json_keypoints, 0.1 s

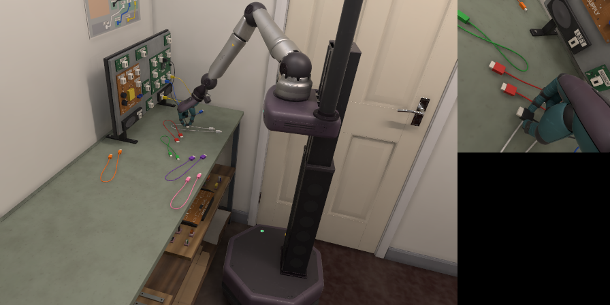R 522 -175 895, -1 -10 -100, 92 39 -5, 6, tips 15 30 124, 16 58 125, 6 44 63, -10 42 57, -21 41 52. Base. Camera 144 1252 1667, 9 -84 -53, -99 -15 7
{"arm": {"points": [522.6, -163.2, 1014.6, 509.6, -180.1, 895.8, 533.6, -169.9, 894.5], "thumb": [14.8, 30.2, 124.2], "index": [15.8, 58.1, 125.4], "middle": [6.5, 44.5, 63.0], "ring": [-10.2, 41.6, 56.8], "little": [-21.4, 40.8, 51.7]}, "base": [0.0, 0.0, 0.000]}

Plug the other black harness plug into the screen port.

{"arm": {"points": [511.7, -152.5, 1022.3, 496.1, -173.1, 904.7, 512.6, -162.0, 902.3], "thumb": [16.0, 42.9, 121.1], "index": [17.7, 47.4, 121.9], "middle": [6.5, 45.5, 62.1], "ring": [-10.5, 41.9, 56.6], "little": [-21.1, 41.2, 51.2]}, "base": [-0.1, 0.0, 0.000]}
